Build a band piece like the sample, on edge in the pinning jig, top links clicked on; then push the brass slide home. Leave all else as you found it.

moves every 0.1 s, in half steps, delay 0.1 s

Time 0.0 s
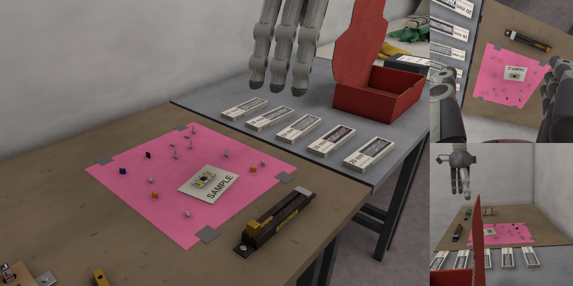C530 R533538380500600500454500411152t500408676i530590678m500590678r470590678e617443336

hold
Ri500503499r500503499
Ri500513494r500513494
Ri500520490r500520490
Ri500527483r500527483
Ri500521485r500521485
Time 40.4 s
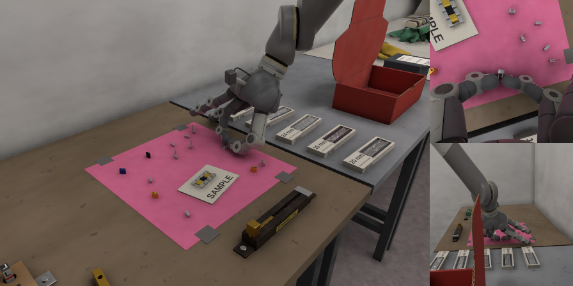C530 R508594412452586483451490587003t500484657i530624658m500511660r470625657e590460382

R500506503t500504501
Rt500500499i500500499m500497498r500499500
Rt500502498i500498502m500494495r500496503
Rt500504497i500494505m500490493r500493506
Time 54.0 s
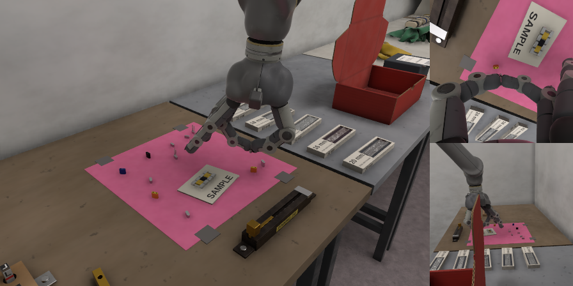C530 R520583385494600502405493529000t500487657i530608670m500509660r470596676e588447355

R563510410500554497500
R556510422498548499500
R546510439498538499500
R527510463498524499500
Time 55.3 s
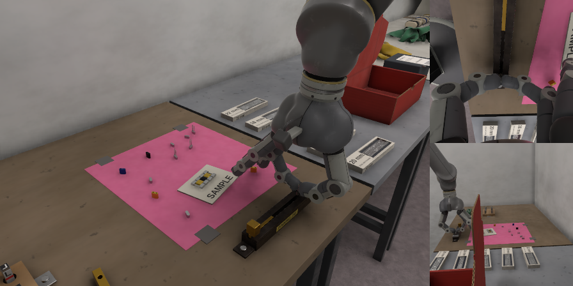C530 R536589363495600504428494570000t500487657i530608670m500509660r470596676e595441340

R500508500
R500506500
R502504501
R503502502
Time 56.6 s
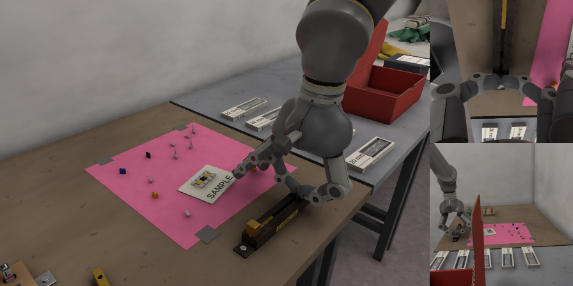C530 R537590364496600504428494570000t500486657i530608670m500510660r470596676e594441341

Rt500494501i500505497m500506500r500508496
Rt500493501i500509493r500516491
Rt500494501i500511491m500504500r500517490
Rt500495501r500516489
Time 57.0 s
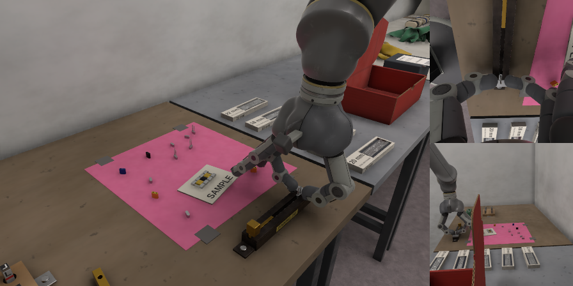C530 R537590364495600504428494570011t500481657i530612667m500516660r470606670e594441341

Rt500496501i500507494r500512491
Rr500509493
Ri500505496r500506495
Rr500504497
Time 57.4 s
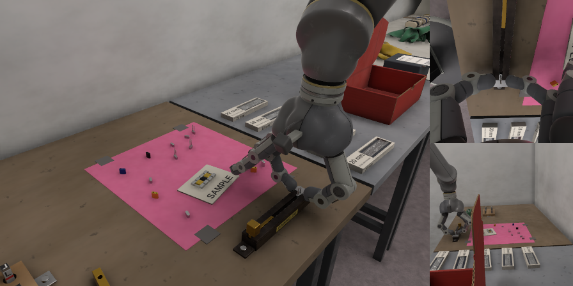C530 R537590364496600504428494570016t500478657i530614666m500517660r470621660e594441341

Rt500499501i500506495r500503498
Rt500500502
R500496500i500505496
R500490500t500500502i500505496
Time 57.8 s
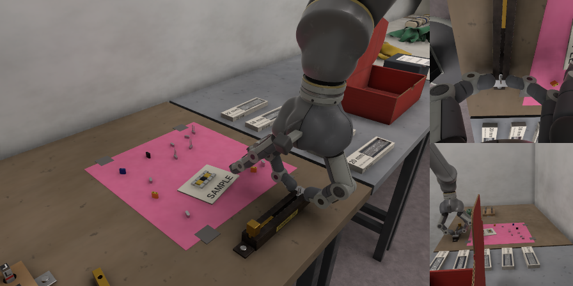C530 R537590363496600504428494570015t500478658i530616664m500517660r470625657e594441341

R500480500t500501500i500505496
R500470500t500503499i500505495
R498470503i500504496
R492482507498498499500i500504496
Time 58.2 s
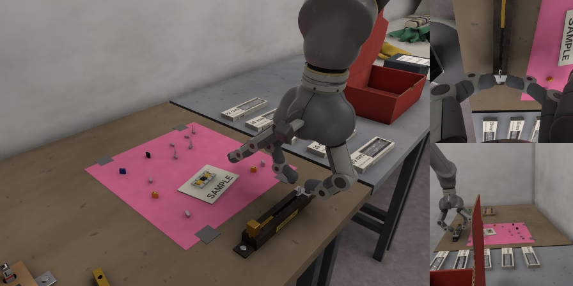C530 R537585364495600504428494570014t500479658i530621660m500517660r470625657e598440340

R478492521498494499500i500503497
R461496540501490498500
R440496560500486500500
R425498573500480500500i500503497
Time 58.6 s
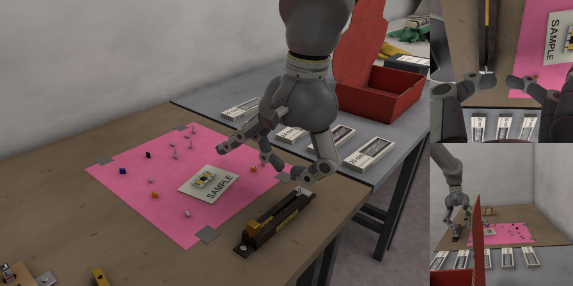C530 R530583370496600504424494565013t500480658i530619662m500517660r470625657e596441342

R414500583500478500500i500503497
R413502584502478501500i500503497
R413504584502478501500i500503497
R414506583500478503500
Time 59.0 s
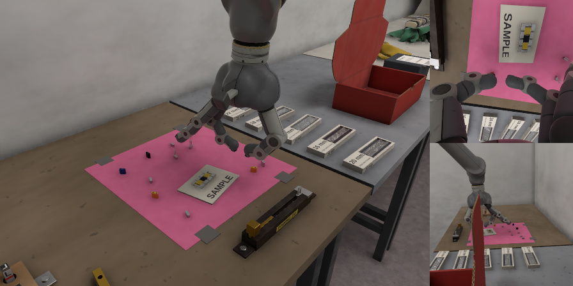C530 R511583388496600503414495552013t500481658i530617664m500517660r470625657e584449352

R418508581500478503500i500505496
R426510574500480503500
R437510560502484501500i500506495
R452510544502490501500i500505496
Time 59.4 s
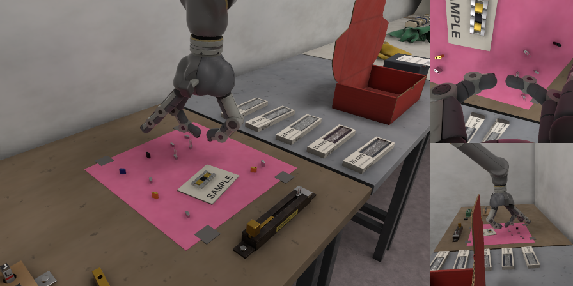C530 R494585405495600502407495537013t500481658i530620661m500517660r470625657e573463364

R469508529500494503500i500504496
R486506514500496503500
R495502506
hold
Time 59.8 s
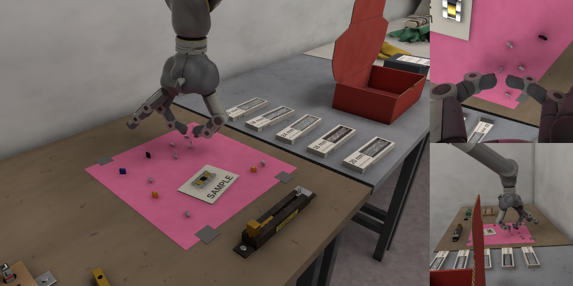C530 R488587411495600501406495533013t500481658i530624658m500517660r470625657e568471368

R500500500
hold
hold
R498508499500506500500
R498518499500510500500
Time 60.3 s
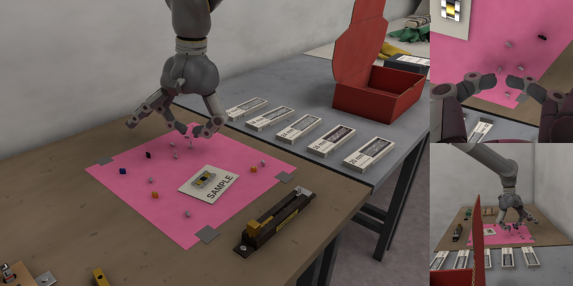C530 R488587411494600502406494533013t500481658i530624657m500517660r470625657e568471368

R501524498500508500500
R503524500500506500500
R500522500
R500518500
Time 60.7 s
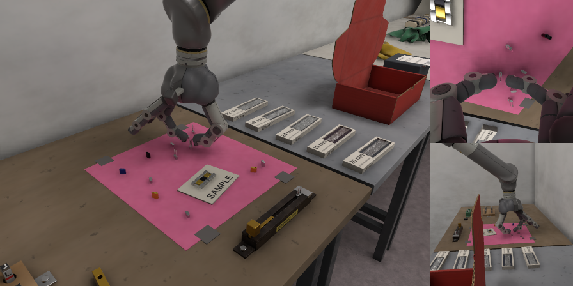C530 R488592411495600502408494539013t500481658i530624657m500517660r470625657e566473368

R500510500
hold
R500500500
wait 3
Rt500505500m500495500
hold
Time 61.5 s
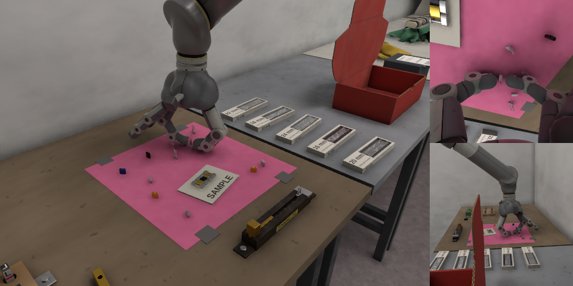C530 R488594411495600502408494539013t500481658i530624657m500517660r470625657e566474369

Rt500505500m500495500
Rt500504500m500495500
Rt500504500m500495500
Rt500504500m500495500
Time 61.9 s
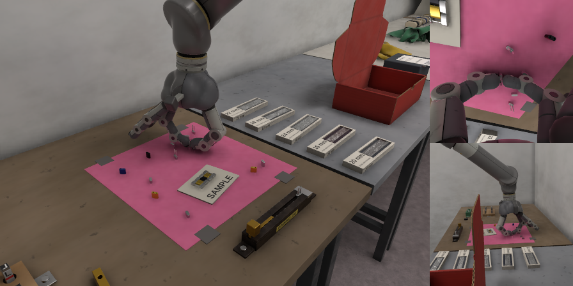C530 R488594411495600502408494539002t500486658i530624657m500511660r470625657e566474369

Rt500500499m500499499
Rt500501498i500498502m500497497r500499501
R500496500t500502497i500493506m500494496r500495505
R500488500t500504497i500493506m500493496r500492507
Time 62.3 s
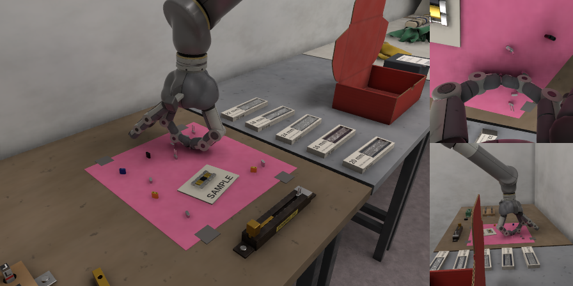C530 R488594411495600502408494539000t500487658i530624657m500509660r470625657e566474369

R500478500i500492506m500494497r500492507
R500470500t500504498i500492506r500492506
R500466500i500492506r500491506
R500466500i500492505m500493497r500493505
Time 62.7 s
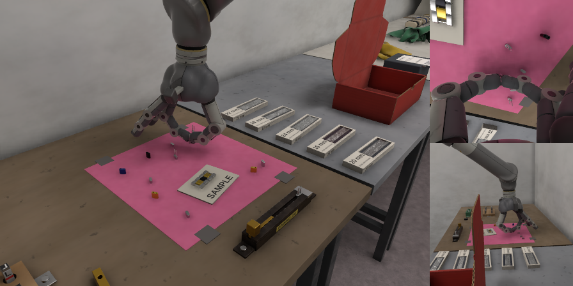C530 R488590411495600502408494539000t500487657i530615665m500509659r470615665e567472368

R500474500i500492505r500492505
R500488500i500492505r500492505
Ri500492505r500495503
Ri500493504r500496502
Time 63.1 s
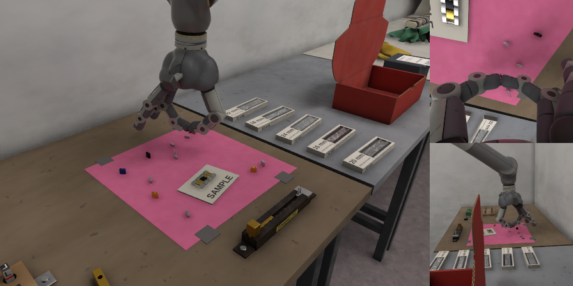C530 R488584411495600502408494539000t500487658i530605671m500508660r470605672e568470367

hold
R504498498r500497501
R507496495i500498501r500497501
R518492481500504500500r500496502
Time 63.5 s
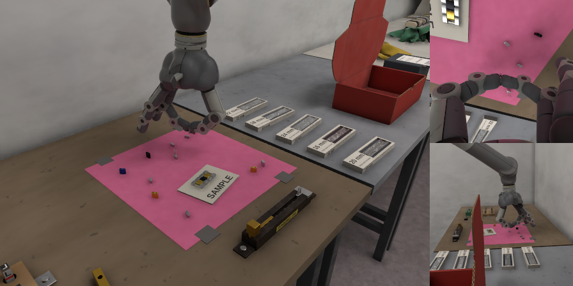C530 R488584411495600502408494539000t500487658i530598675m500508660r470601674e568469367

R534490460500508500500r500496502
R552490444500512500500
R566492430500516500500
R572494422500518500500
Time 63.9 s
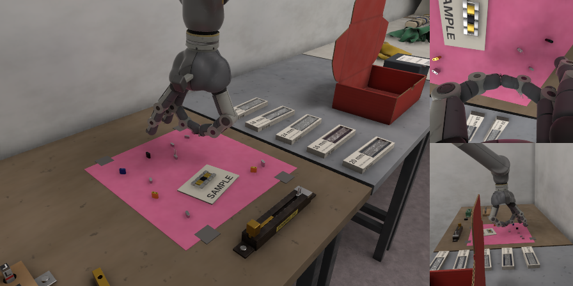C530 R495583403495600502410494544000t500487658i530597676m500508660r470596676e573461362

R573494417501516498500
R574496419500516497500
R574498419498518499500
R574500419498518499500
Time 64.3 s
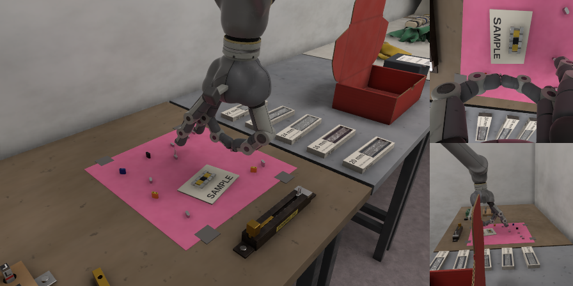C530 R512581385495600504417493556000t500487658i530597676m500508660r470596676e584449351

R574502419500516497500
R565506427500516497500
R556506439498514499500
R540508455498508499500
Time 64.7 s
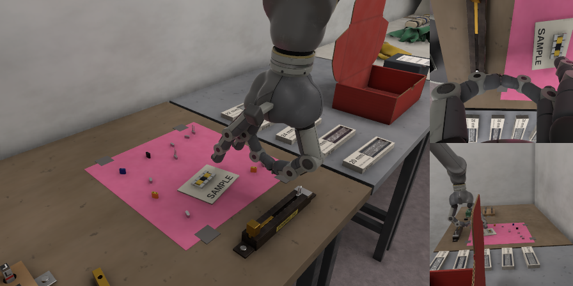C530 R528582367495600504425493566000t500487658i530597676m500508660r470596676e595441341

R521506476498504499500
R507512491
R502524497
R501526498
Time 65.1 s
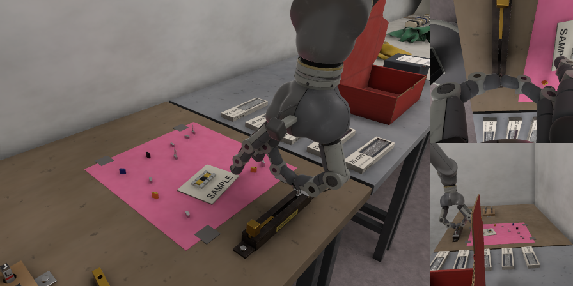C530 R533584361496600504428494570000t500487658i530597676m500508660r470596676e597439339

R500518500
R499510502
hold
R500500500
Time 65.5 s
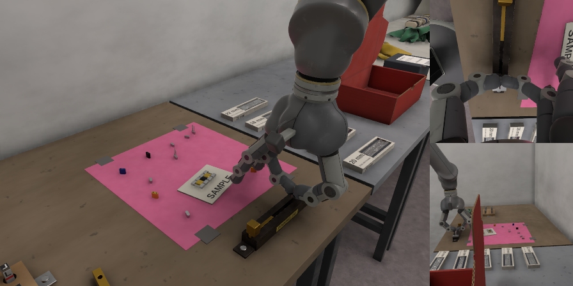C530 R534588361496600504428494569000t500487658i530597676m500508660r470596676e594441339

hold
hold
R500504500
R500508500
R502508501
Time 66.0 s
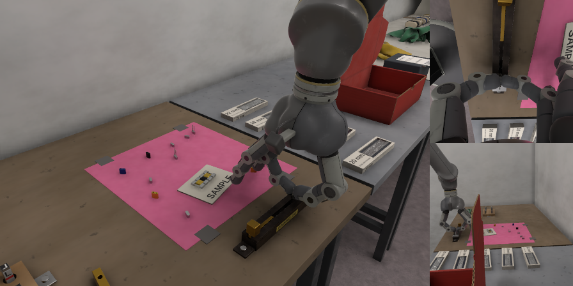C530 R534589360496600504428494569000t500487658i530597676m500508660r470596676e594441339

R502506501
R502504501
R502502501
R502500501
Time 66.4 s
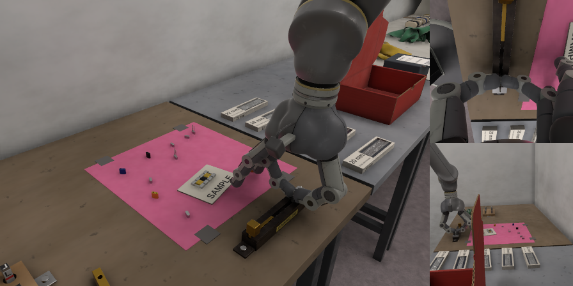C530 R534590361496600504428494569000t500487658i530597676m500508660r470596676e593442340

R503500502
hold
hold
hold
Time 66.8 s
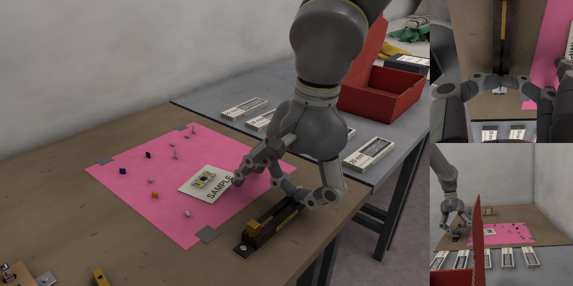C530 R534590361496600504428494569000t500487658i530597676m500508660r470596676e593442340

Rt500502499m500497498
Rt500499500m500499500
Rt500498500m500502500
Rt500497500m500503500
Rt500496500m500504500
Rt500494500i500508496m500507500r500508496
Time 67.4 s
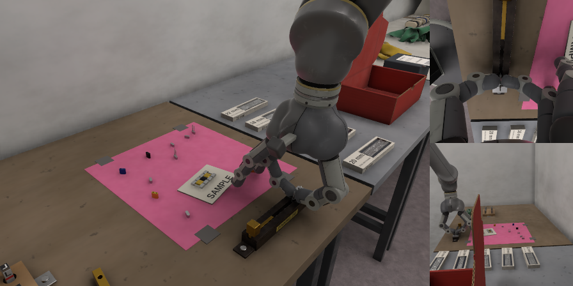C530 R534590361496600504428494569002t500485658i530597676m500511660r470596676e593442340

Ri500516491r500517490
Rt500498500i500520487r500520487
Ri500515489r500516489
Ri500509492r500512491
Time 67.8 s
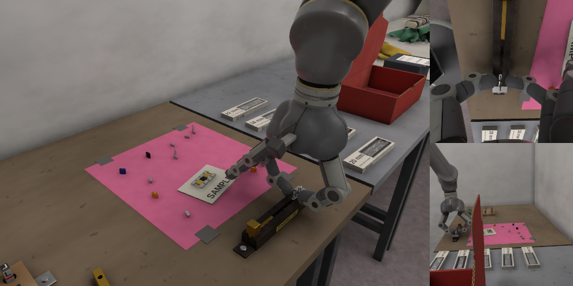C530 R534590361496600504428494569013t500480658i530614666m500517660r470613666e593442340

Ri500509492r500508493
Ri500509492r500505496
Ri500507494r500503497
Ri500503497r500502499
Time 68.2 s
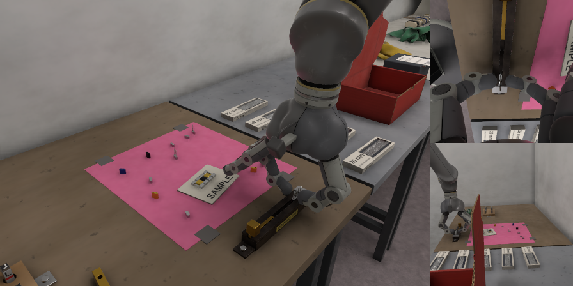C530 R534590361496600504428494569013t500481658i530620661m500517660r470624658e593442340

Ri500505496
R500496500
R500488500i500503497
R500478500i500504496
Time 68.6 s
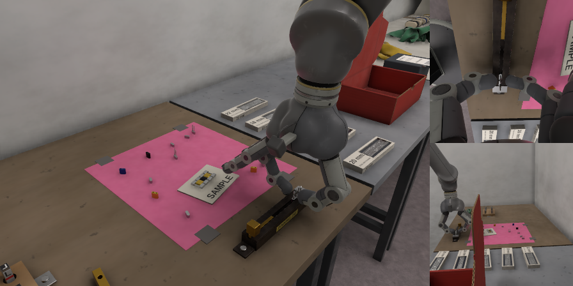C530 R534590361496600504428495569013t500481658i530622660m500517660r470625657e593442340

R500470500i500504496
R498474503i500503497
R493484505500496500500i500503497
R480492515501486498500
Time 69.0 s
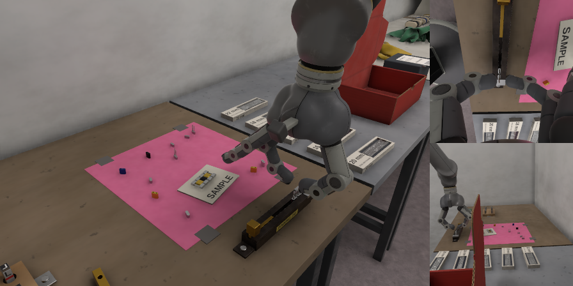C530 R534584361496600504428494569013t500481658i530620661m500517660r470624657e597440339

R461494527500474500500i500503497
R446496539500462500500
R431498552500452500500i500503497
R423500556500446500500i500506494
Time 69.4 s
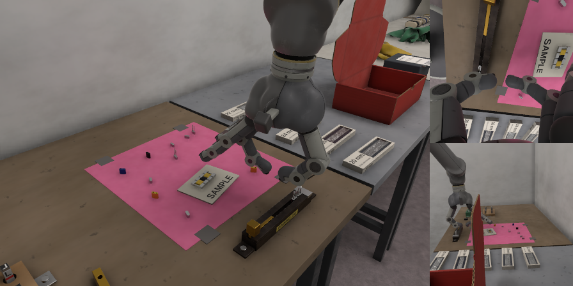C530 R524583368495600503414494550013t500481658i530618663m500517660r470624658e593442343

R421500558500444500500
R422502560500442500500
R420504559500442503500
R420506559500444503500
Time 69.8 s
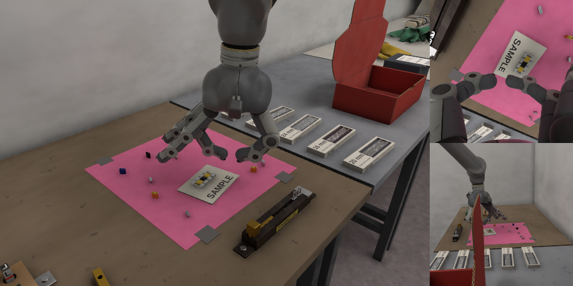C530 R506583381495600500400495508013t500481658i530619662m500517660r470624658e583450354

R421506558500444503500
R425506556500446503500
R432508551500452500500
R442508541502460501500
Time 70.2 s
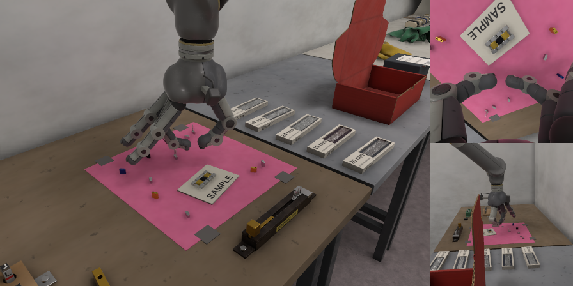C530 R489585394495600498406495467013t500481658i530619662m500517660r470624658e574463366

R457510532500470503500
R472508519500482503500
R487506510502490501500
R495502503
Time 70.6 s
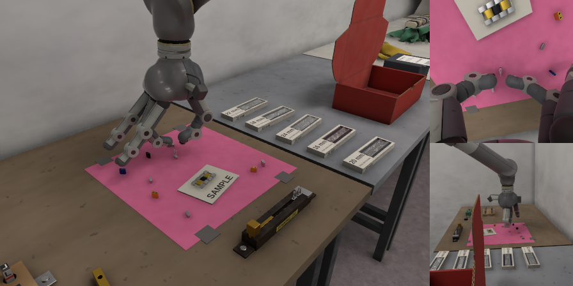C530 R481587400495600497415494448013t500481658i530619662m500517660r470624658e568474372

hold
hold
hold
R500510500500498500500
R500518500500496500500
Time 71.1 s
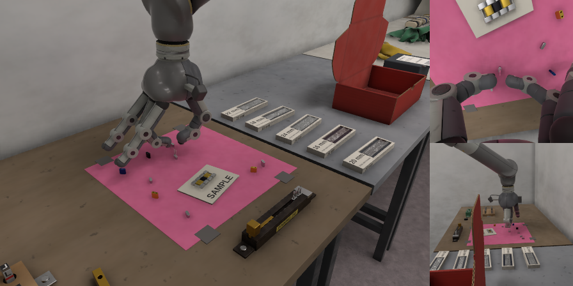C530 R480587400495600497415494447013t500481658i530619662m500517660r470624658e567474372

R500524500500496500500
R500526500
R500522500
R500516500
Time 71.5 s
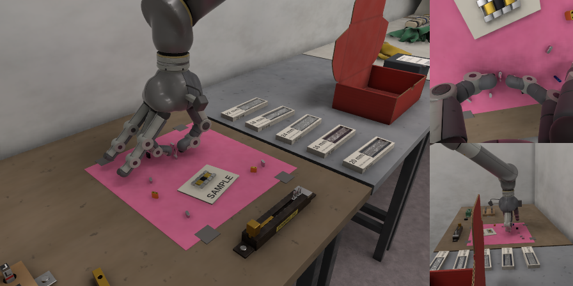C530 R480592400496600497416495445013t500481658i530619662m500517660r470624658e566477373

R501510498
hold
R500502500
hold
